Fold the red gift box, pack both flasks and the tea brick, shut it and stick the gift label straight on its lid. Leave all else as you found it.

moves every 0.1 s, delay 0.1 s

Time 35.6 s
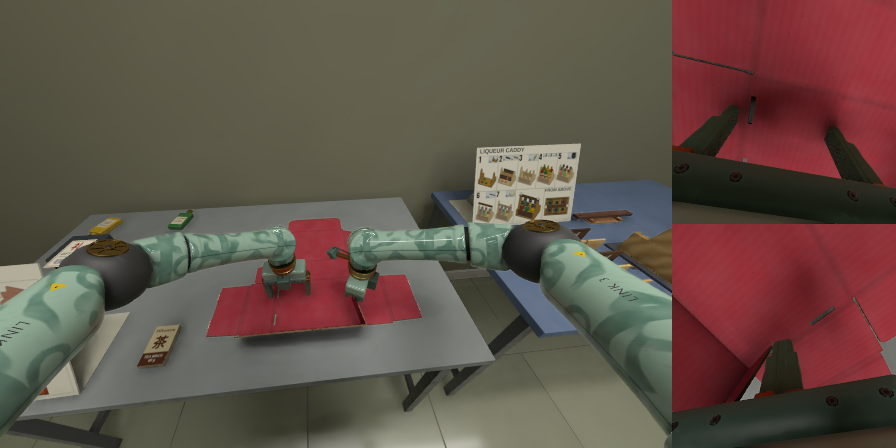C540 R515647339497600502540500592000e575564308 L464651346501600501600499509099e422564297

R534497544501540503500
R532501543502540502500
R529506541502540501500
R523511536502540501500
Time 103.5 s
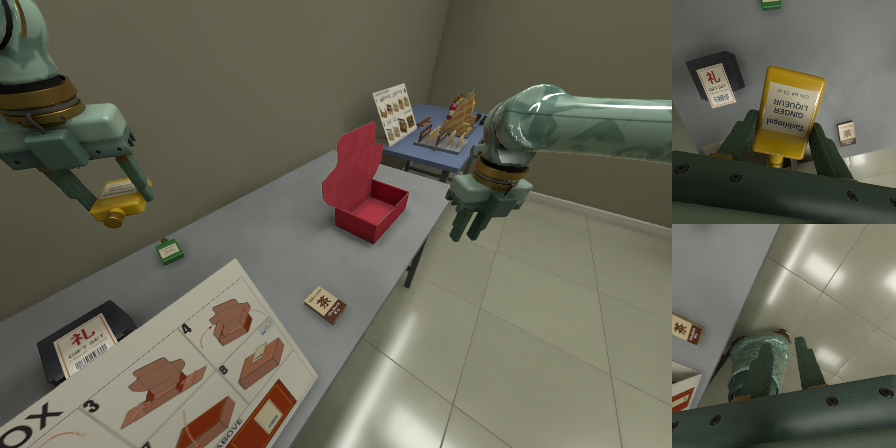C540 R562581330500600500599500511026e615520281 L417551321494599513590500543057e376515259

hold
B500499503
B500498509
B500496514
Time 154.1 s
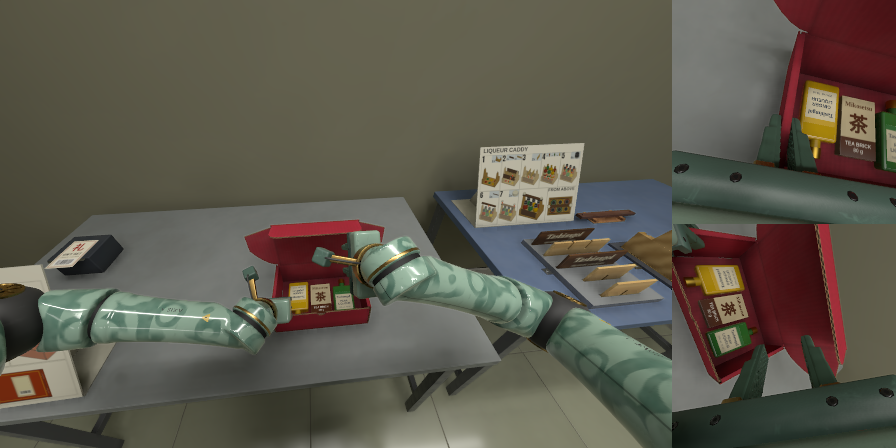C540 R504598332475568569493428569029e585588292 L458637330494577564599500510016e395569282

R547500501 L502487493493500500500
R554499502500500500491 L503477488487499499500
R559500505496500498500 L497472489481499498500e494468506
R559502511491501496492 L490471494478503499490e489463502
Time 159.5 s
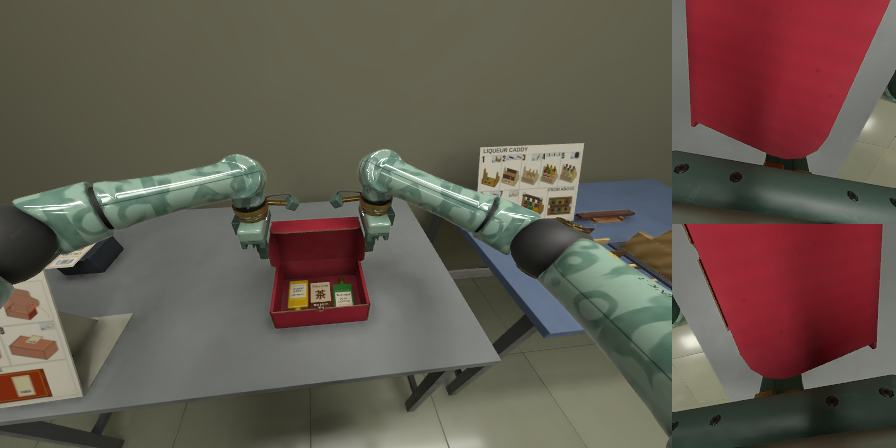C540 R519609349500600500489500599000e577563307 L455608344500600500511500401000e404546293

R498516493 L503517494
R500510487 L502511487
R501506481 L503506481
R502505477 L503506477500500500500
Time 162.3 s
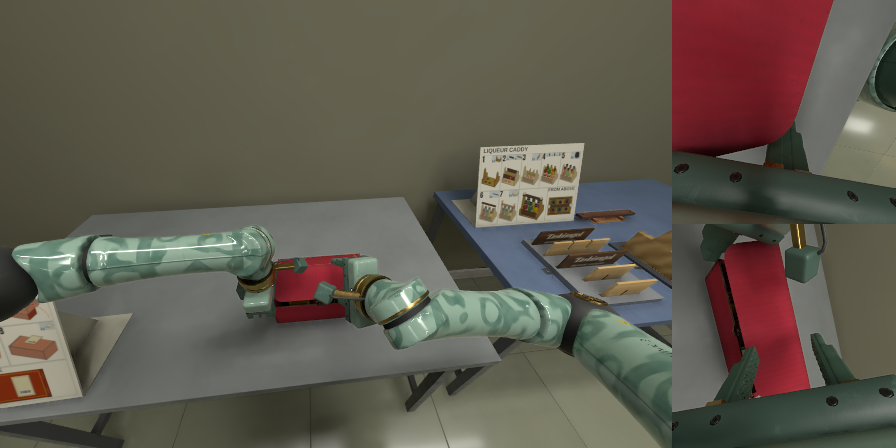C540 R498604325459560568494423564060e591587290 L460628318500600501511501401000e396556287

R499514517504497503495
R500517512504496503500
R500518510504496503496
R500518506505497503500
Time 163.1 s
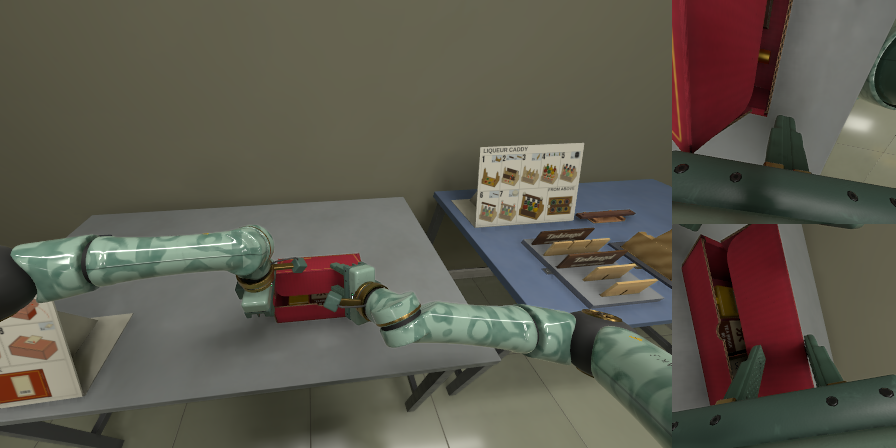C540 R497617333451548573495415553047e596590284 L459627317500600500511500401000e396556287

R500512496506502500496 L484491497501499499500
R500510495502503499500 L474481500505485499500
R501510495497504497500 L463471504509469498500
R500509495488506495500 L459467500510463497500
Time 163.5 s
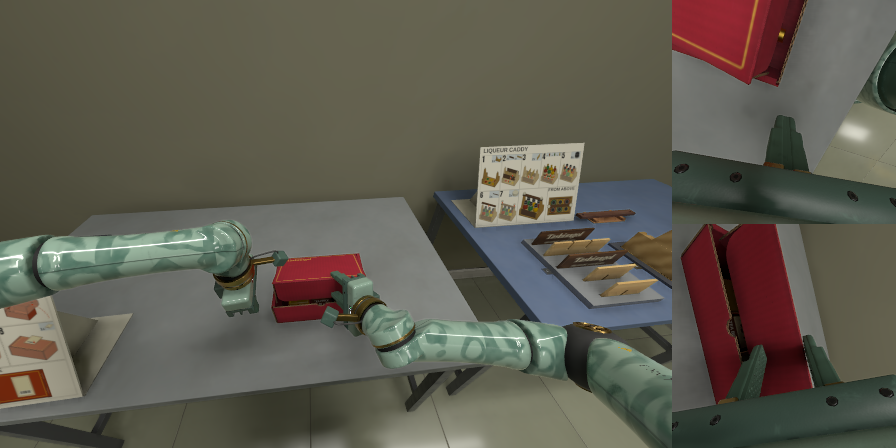C540 R497621331455545577495413549043e594594281 L449621317501600506527505404000e388553282

R500509495480509493500 L462468493510464498500
R500509494474509490500 L476479493507476499500
R500510493470509487500e467498519
R500512494469508486500e464493522 L499500500
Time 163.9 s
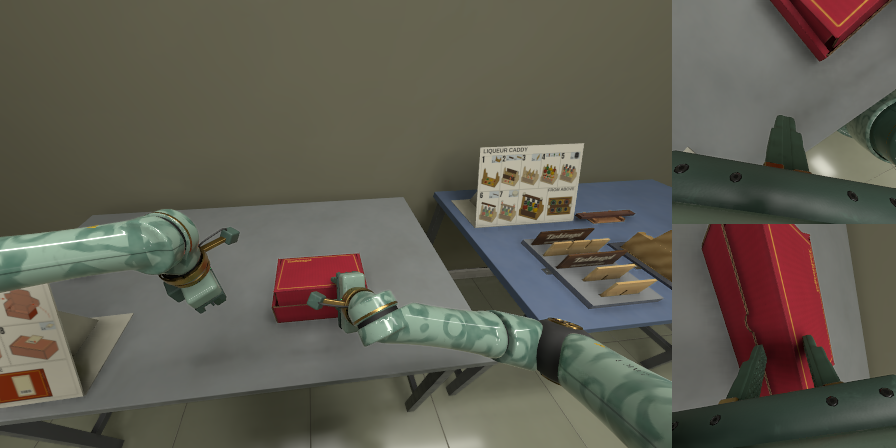C540 R498625329472572563493433574043e586596285 L436610316499598518565514425000e376545269

R500512494470506486500
R500510494473505487500
R499508495477503489500
R499508497484501493500
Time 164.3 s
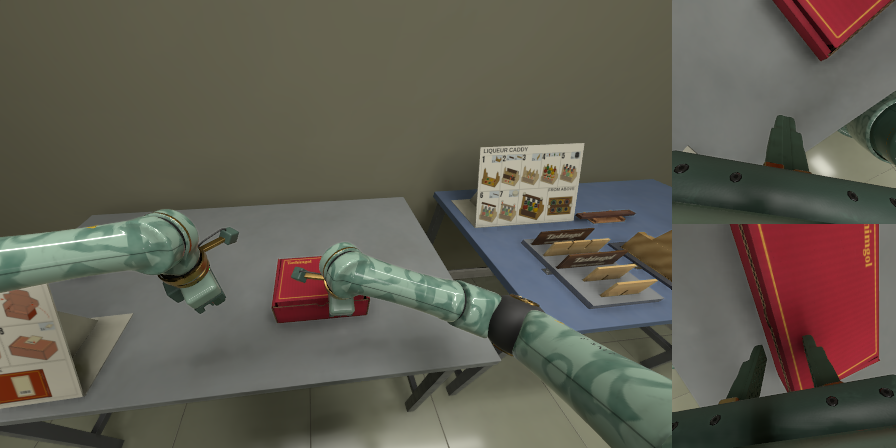C540 R498630327492594533491466594043e572593293 L436610316499598518565514425000e375545269

R500507498491500497500
R500507499494500499500
R500507499495500500500
R500505499
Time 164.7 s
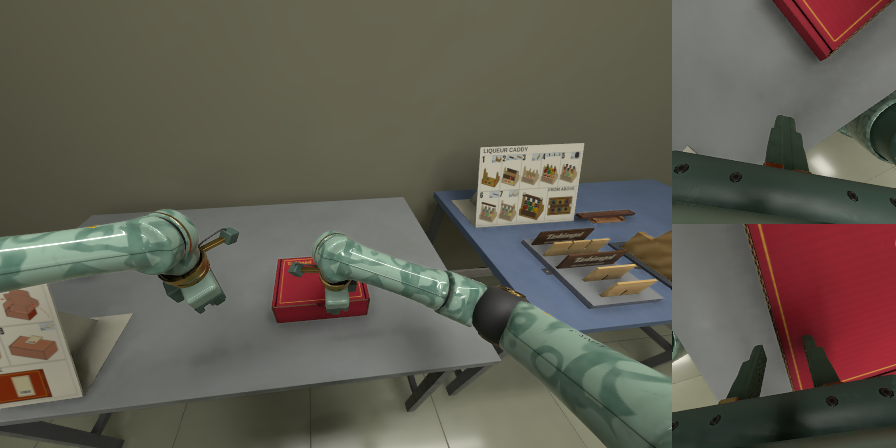C540 R498633326499599516490484598043e566590296 L436610316499598518565514425000e375545269

hold
hold
R502492498502500500500 L499482503512505504510
R504483497505500501500 L498463507525511508512
R505477496507500501500 L496452513529513510500
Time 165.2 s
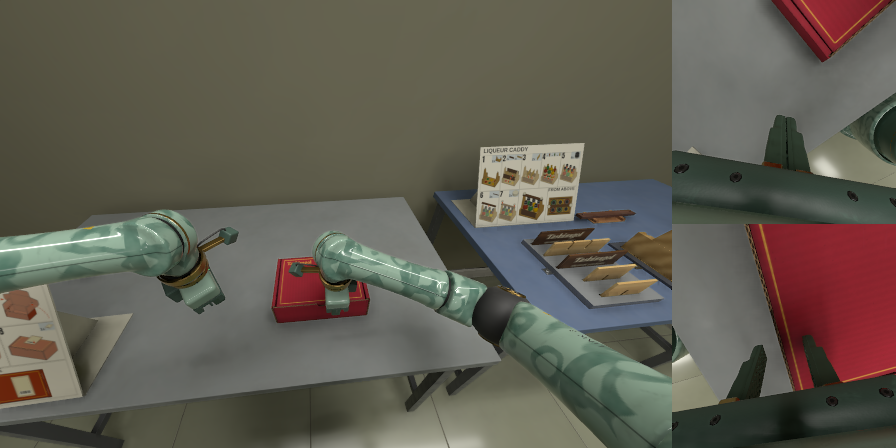C540 R498633326499599515490485598043e567590295 L436607316497597525562522424010e375544268

R506475496506500500500 L493449521529513510506
R513467498499500500500 L490449531529513510500
R523459497492500499500 L487450539530513510506e490497482
R536453497490500499500 L485452544530513510500
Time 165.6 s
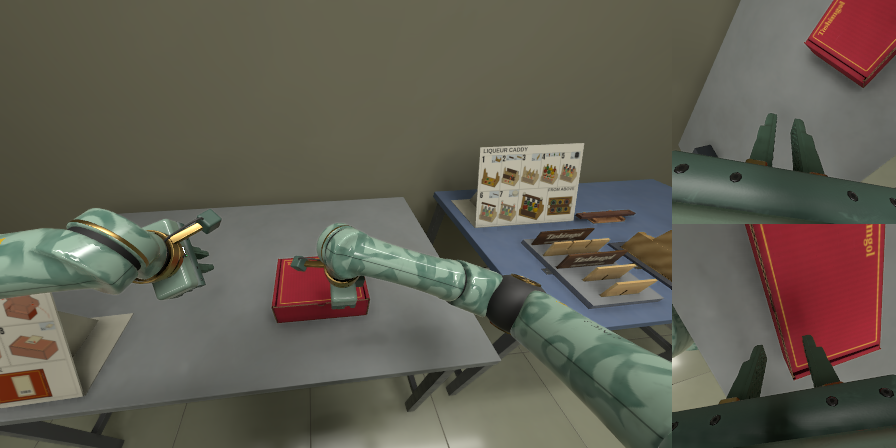C540 R500623325498597522491478597043e572584299 L434589323493579561544557431018e370541261

R544451496489500499500 L484456546530513510506
R544455496489500499500e536459503 L484461547530513510500
R537463496489500499500e529466499 L484465546530513510506
R522479498493500499500e516479499 L485471541530513510500
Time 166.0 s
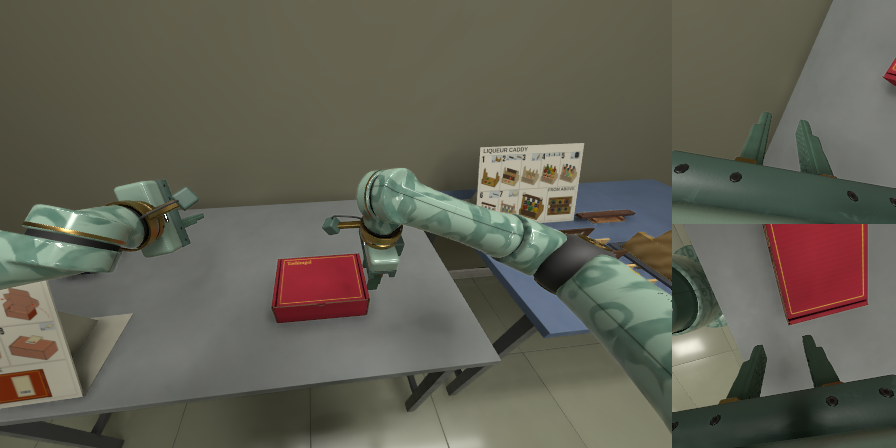C540 R519601323499600506491494599043e587566303 L426566346500538592519591462030e366542254

R507492499 L488478533528513510500
L493490518517508507500
L497498505506503502500
hold
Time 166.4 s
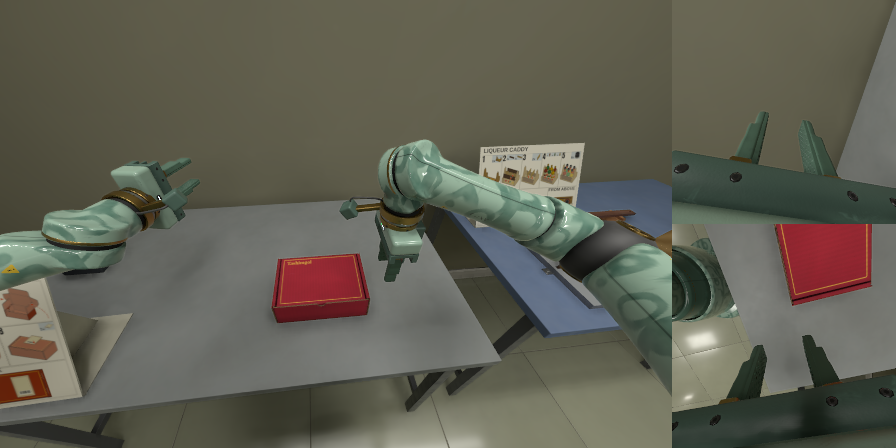C540 R524595322500600500491500600043e591560302 L422556359513504599502600496036e366547251

hold
R500500500
hold
R500500500 L500501500
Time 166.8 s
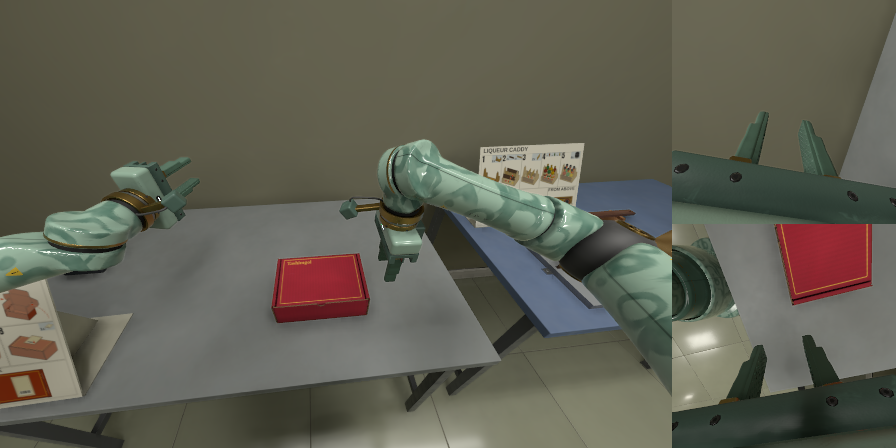C540 R524595322500600500491500600043e591560303 L421556360514502599503600497036e366548251

R500500500
hold
R500500500 L499500499
hold
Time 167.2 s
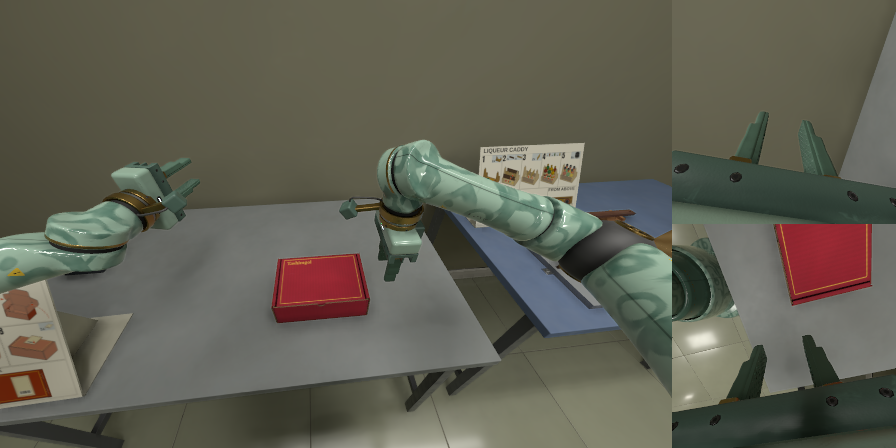C540 R524595323500600500491500600043e591560303 L421557360514502599503600497036e366548251

hold
hold
B499502499
B498505498
B498508498
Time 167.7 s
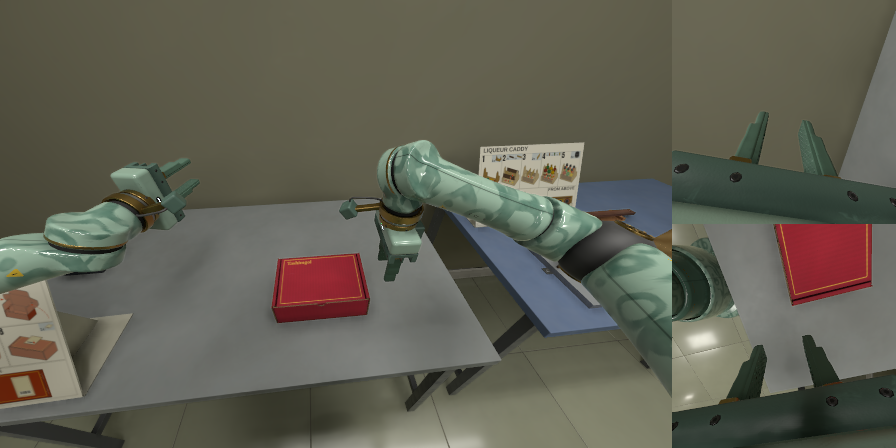C540 R524595323500600500491500600043e591560302 L421557360514502599503600497036e365548251

B497510497
B496513496
B496515495
B495517494
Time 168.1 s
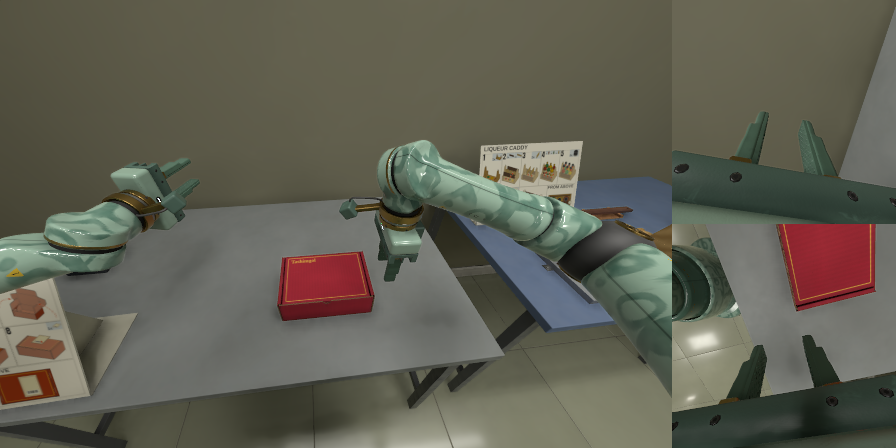C540 R524595323500600500491500600043e591560303 L421557360514502599503600497036e366548251

B494520493
B493523492
B493525492
B492527491
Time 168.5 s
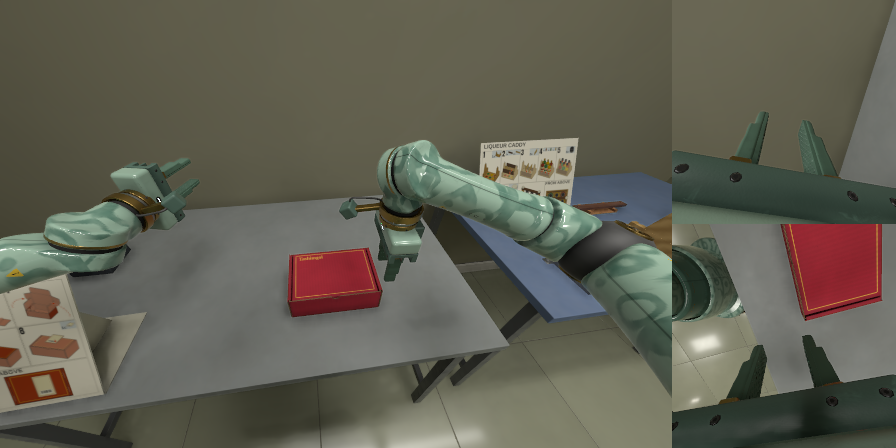C540 R524595323500600500491500600043e592560303 L421557360514502599503600497036e367548251

B492529490
B491531489
B490533489
B490535488
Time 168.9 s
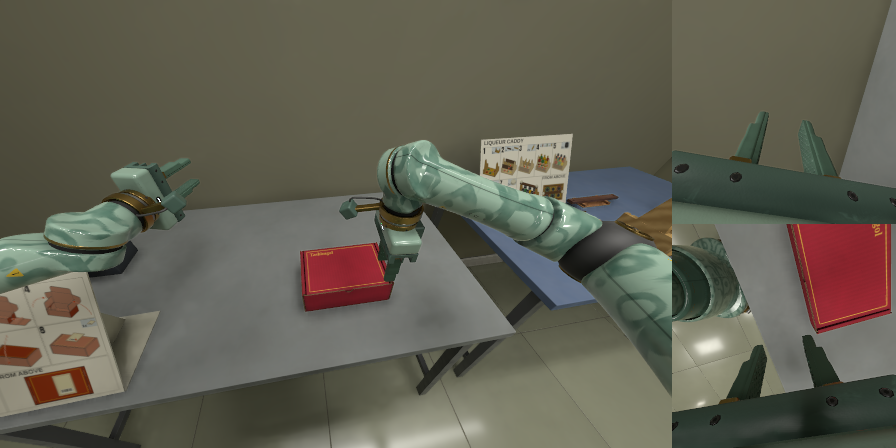C540 R524595323500600500491500600043e592560304 L421557360514502599503600497036e367548251

B490537488
B489539487
B488541486
B487542486
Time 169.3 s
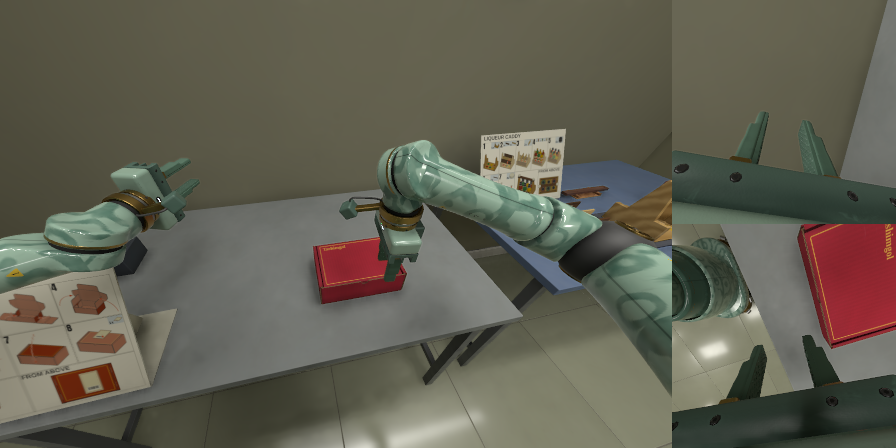C540 R524595323500600500491500600043e593560304 L421557360514502599503600497036e367548251

B487543485
B487545485
B487547484
B487548484
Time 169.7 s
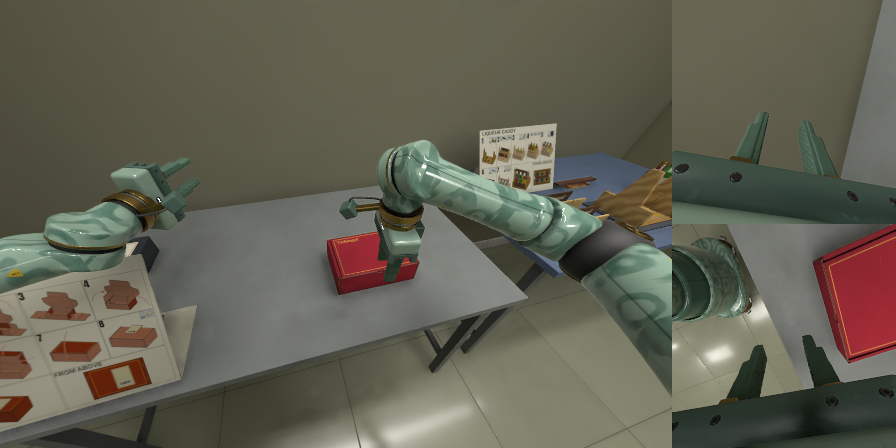C540 R524595323500600500491500600043e593560304 L421557360514502599503600497036e368548251

B486549484
B486550483
B486550483
B485551483
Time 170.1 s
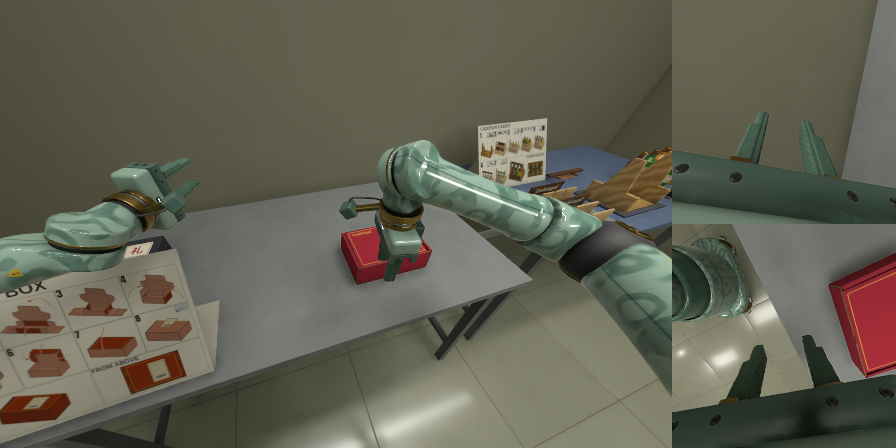C540 R524595323500600500491500600043e593560304 L421557360514502599503600497036e368548251

B485551483
B485552482
B485553482
B485553482
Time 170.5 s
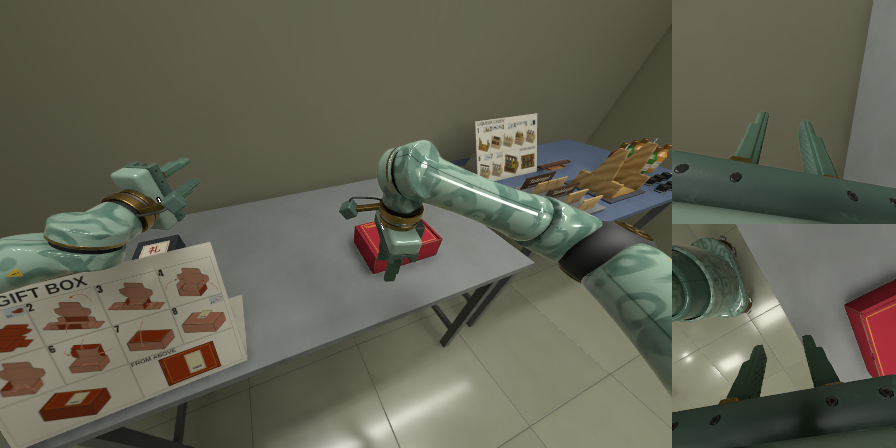C540 R524595323500600500491500600043e593560304 L421557360514502599503600497036e368548251

B485553483
B485553483
B485553482
B485552482
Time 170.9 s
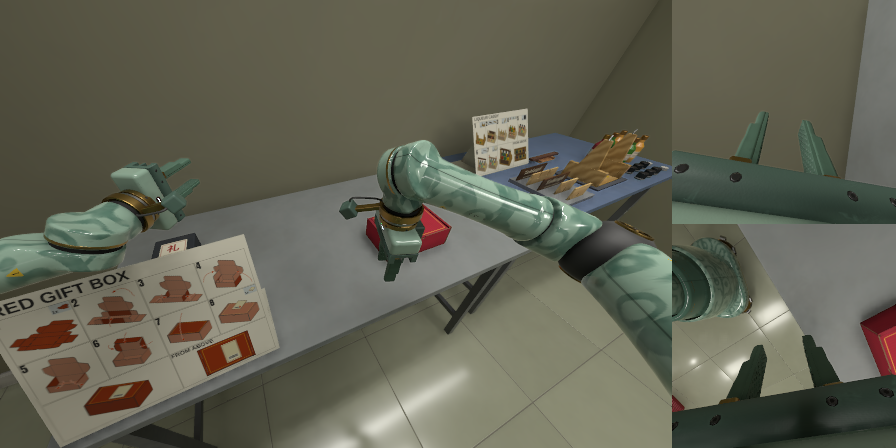C540 R524595323500600500491500600043e593560304 L421557360514502599503600497036e368548251

B485552482
B486551483
B486551483
B486550483
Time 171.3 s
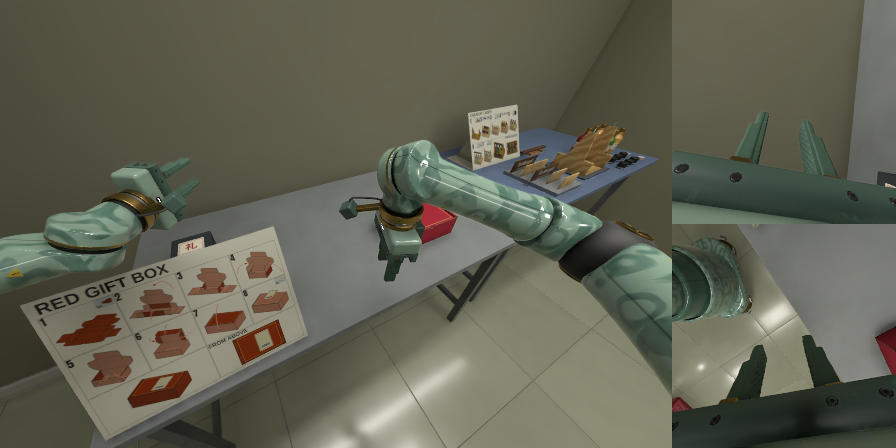C540 R524595323500600500491500600043e593560304 L421557360514502599503600497036e368548251

B486549483
B486548484
B486547484
B487546485
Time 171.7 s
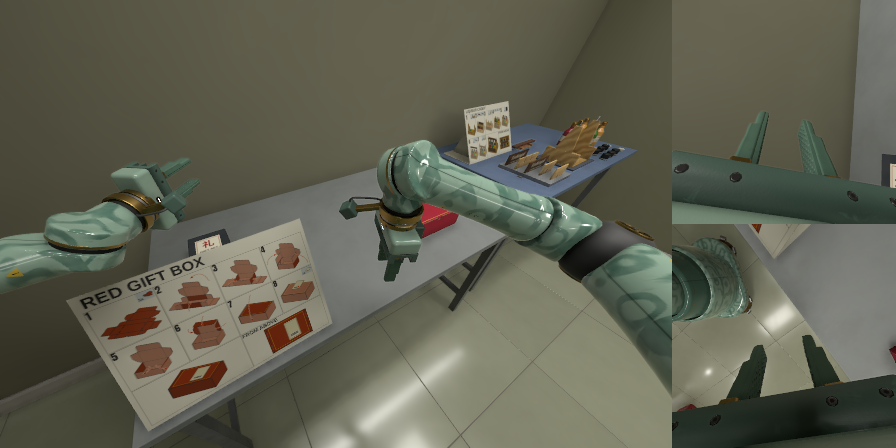C540 R524595323500600500491500600043e593560304 L421557360514502599503600497036e368548251

B487545485
B488543486
B488541486
B488539486
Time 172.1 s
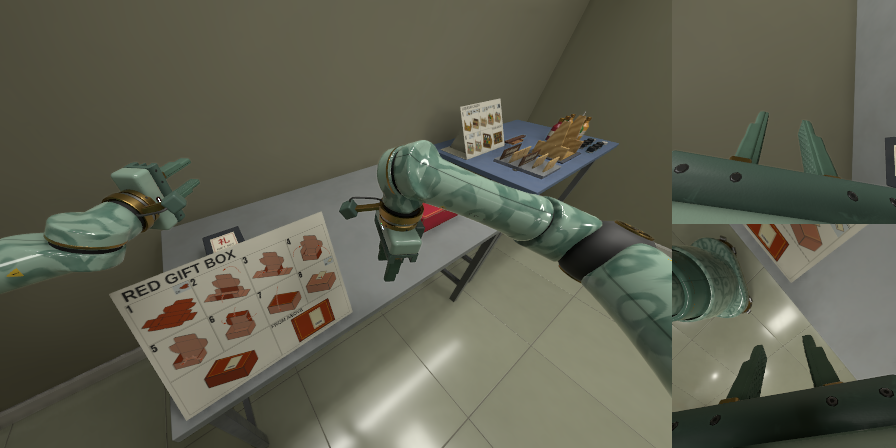C540 R524595323500600500491500600043e593560304 L421557360514502599503600497036e368548251

B489538487
B490537488
B490534489
B490532489
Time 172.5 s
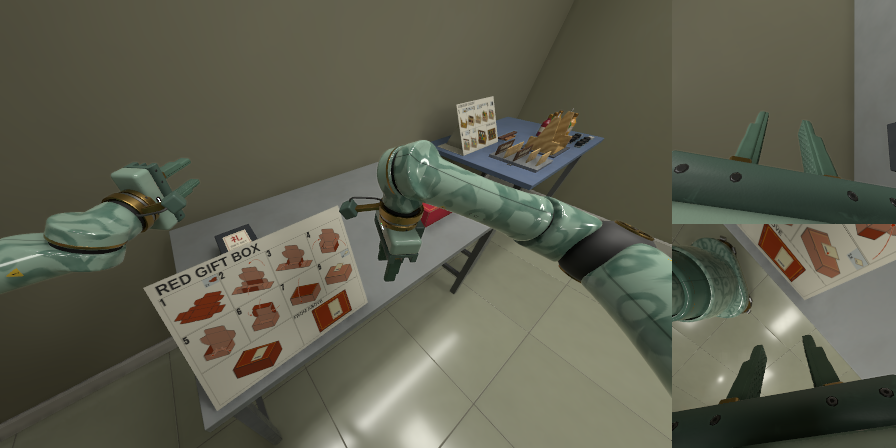C540 R524595323500600500491500600043e593560304 L421557360514502599503600497036e367548251

B491530490
L501499500 B492528490
B493526491
B493524492
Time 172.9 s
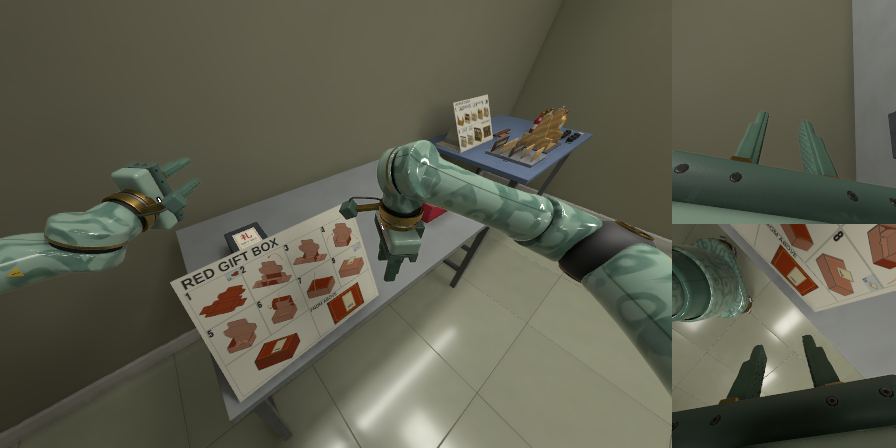C540 R524595323500600500491500600043e592560304 L421557360514502599503600497036e367548251

B494521493
B494519494
B495517495
B496514495
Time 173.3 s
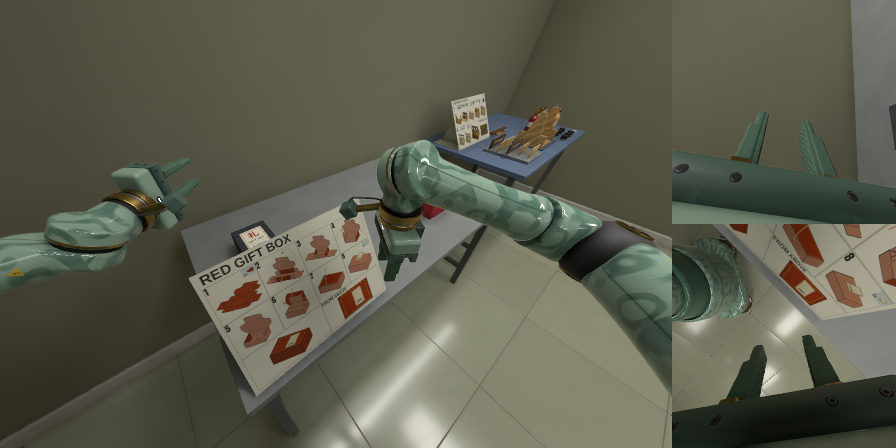C540 R524595323500600500491500600043e592560303 L421557360514502599503600497036e366548251

B497511496
B497509497
B498506498
B499504499
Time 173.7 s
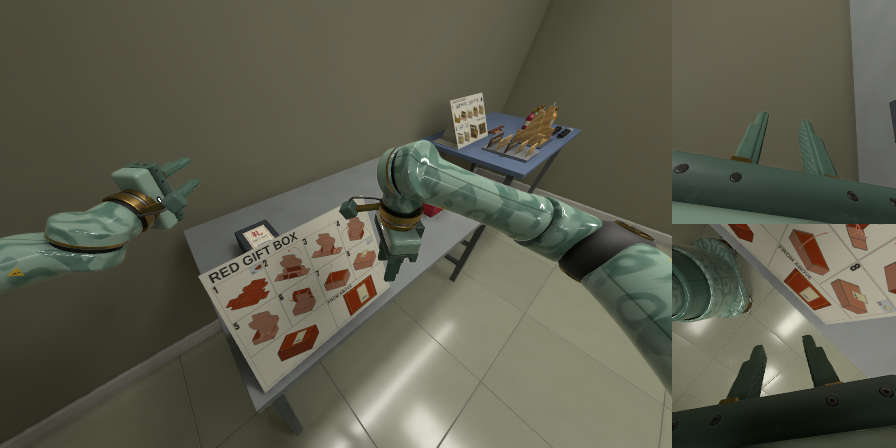C540 R524595323500600500491500600043e591560303 L421557360514502599503600497036e366548251

hold
hold
hold
hold
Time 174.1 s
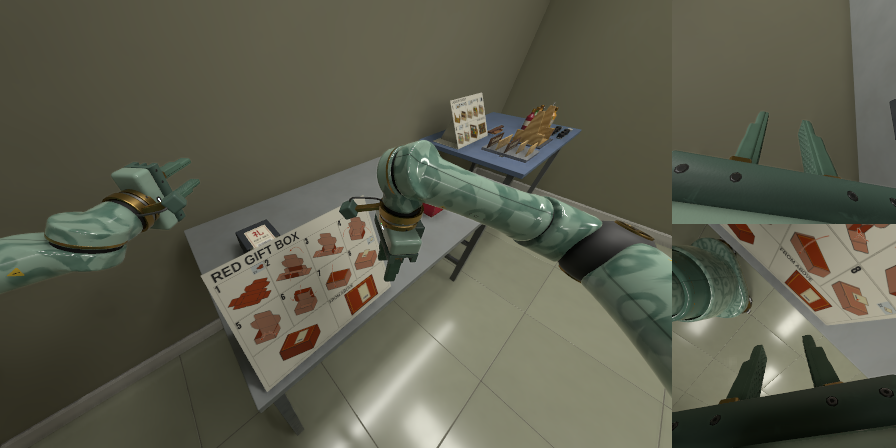C540 R524595323500600500491500600043e591560303 L421557360514502599503600497036e366548251

hold
L500518499
L500538498
L500552497
L500558496500499500500e506525504
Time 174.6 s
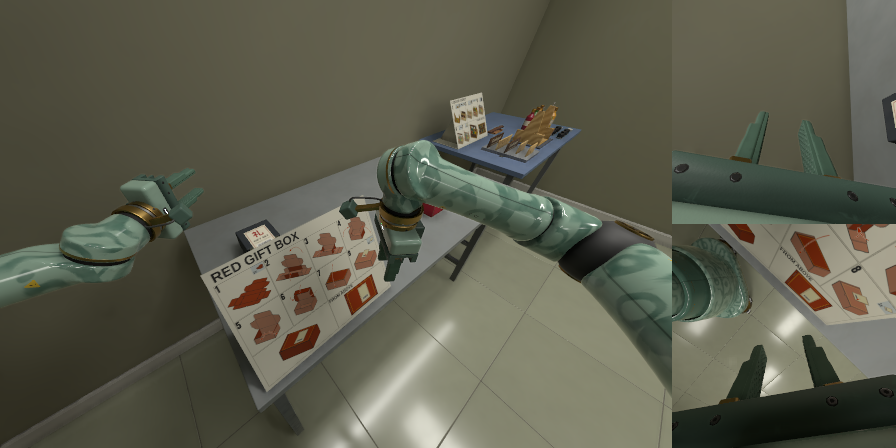C540 R524595323500600500491500600043e591560303 L421562360514503599503600497036e366552251

L500564496e508527506
L501568496e511531507
L503569497e515534508
L507568499e519536511
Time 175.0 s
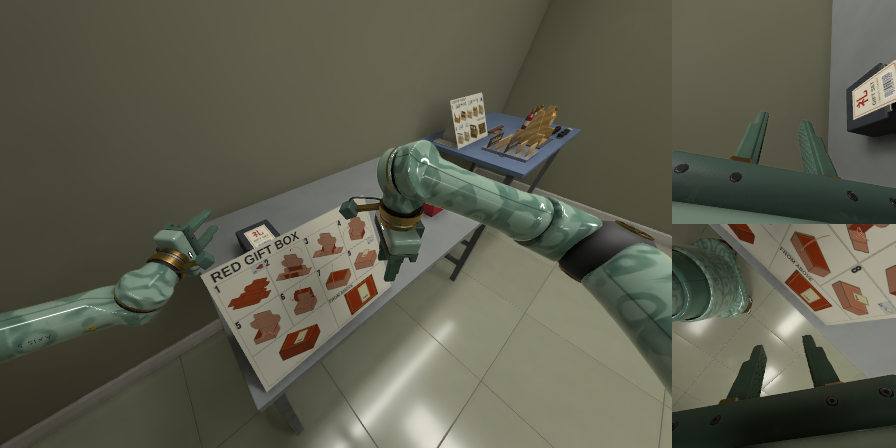C540 R524595323500600500491500600043e591560303 L421593358513502599503600497036e369564254

L515562502e524536515
L523555506500499501500e529535518
L528541509e531530518
L529528509e529523516
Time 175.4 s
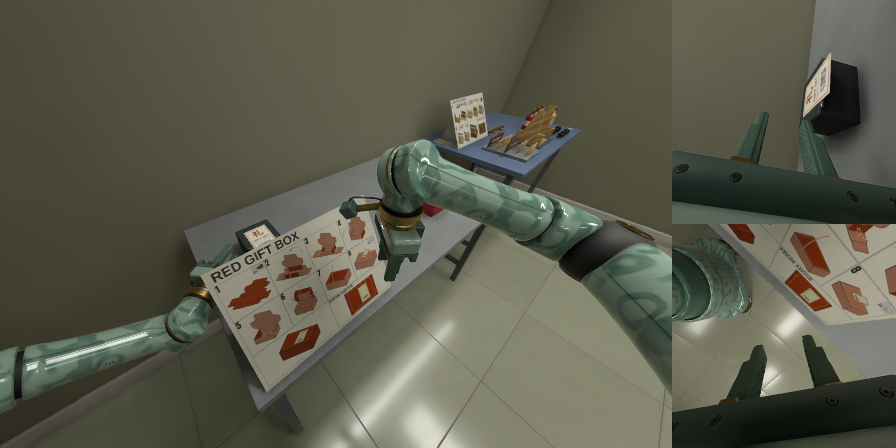C540 R524595323500600500491500600043e591560303 L427621360512502599502600498036e380580260

L518514506
L506504502
hold
hold
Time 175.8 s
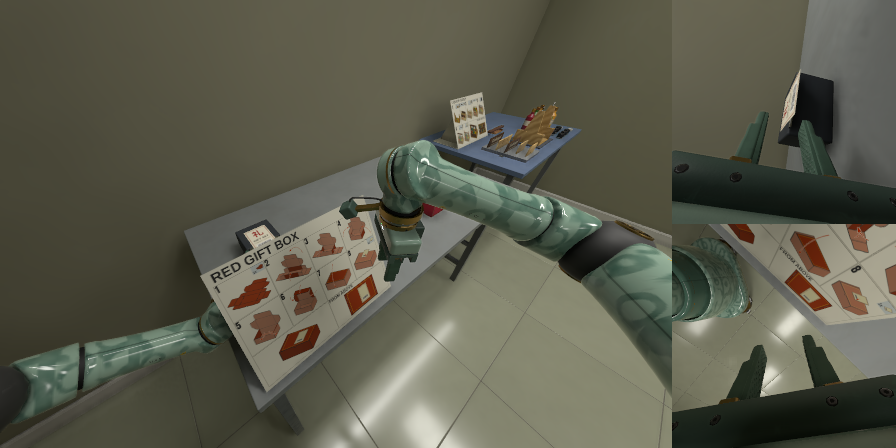C540 R524595323500600500491500600043e591560303 L435629363512502599502600498036e388587264

hold
hold
L500499499
L500498499
hold
